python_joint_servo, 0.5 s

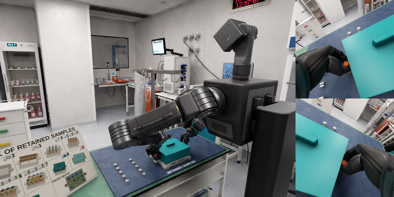R joints 77 33 -124 118 19 -63 129, 411 -59 959, -6 27 -96, 99 -13 -10, 8, tips 12 29 104, 20 47 105, 5 51 105, -8 35 50, -18 34 46. L joints 50 59 -94 123 14 -56 101, 410 162 959, -4 -27 -96, -99 -13 8, 7, tips 12 -29 104, 21 -49 106, 5 -48 105, -8 -35 50, -18 -34 46. Torso joints 906. Base. Camera -328 695 1515, 82 -53 -22, -54 -84 1
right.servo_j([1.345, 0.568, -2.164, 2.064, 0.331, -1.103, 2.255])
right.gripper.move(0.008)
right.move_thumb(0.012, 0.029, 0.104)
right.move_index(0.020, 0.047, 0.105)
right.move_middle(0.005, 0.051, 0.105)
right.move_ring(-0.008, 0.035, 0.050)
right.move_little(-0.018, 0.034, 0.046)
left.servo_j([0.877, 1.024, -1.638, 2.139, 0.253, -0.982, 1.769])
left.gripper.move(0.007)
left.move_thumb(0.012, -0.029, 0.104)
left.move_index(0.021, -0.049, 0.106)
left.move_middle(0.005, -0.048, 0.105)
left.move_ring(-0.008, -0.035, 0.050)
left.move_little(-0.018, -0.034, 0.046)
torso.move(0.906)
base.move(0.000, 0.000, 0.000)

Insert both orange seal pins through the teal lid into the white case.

right.servo_j([1.320, 0.558, -2.165, 2.032, 0.316, -1.089, 2.256])
right.gripper.move(0.000)
right.move_thumb(0.015, 0.049, 0.096)
right.move_index(0.018, 0.037, 0.101)
right.move_middle(0.004, 0.040, 0.100)
right.move_ring(-0.008, 0.036, 0.048)
right.move_little(-0.018, 0.034, 0.044)
left.servo_j([0.881, 1.010, -1.665, 2.108, 0.235, -0.961, 1.787])
left.gripper.move(0.000)
left.move_thumb(0.014, -0.050, 0.095)
left.move_index(0.018, -0.037, 0.101)
left.move_middle(0.004, -0.039, 0.101)
left.move_ring(-0.008, -0.035, 0.047)
left.move_little(-0.018, -0.034, 0.044)
torso.move(0.904)
